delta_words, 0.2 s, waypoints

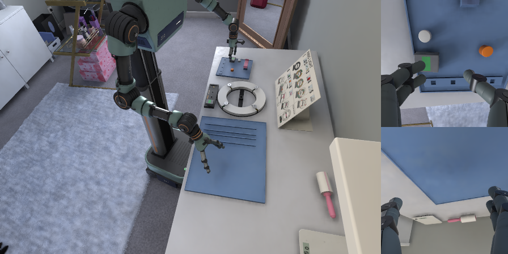R 36 982 612, 49 83 -26, 47 1 88, 126, tips 0 -75 146, 12 74 147, -12 74 147. L 222 1045 1522, 0 100 -1, -36 -1 -93, 57, tips 0 38 146, 12 -37 147, -12 -36 146. Base. Camera 1121, -6 77 64, 100 8 0

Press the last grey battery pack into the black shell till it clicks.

R left 1 down 1 near 3 tipaway 0t500500500i500500500m500500500 L left 1 up 2 near 3 tipaway 0 open 1t500500500i500500500m500500500 B492534499
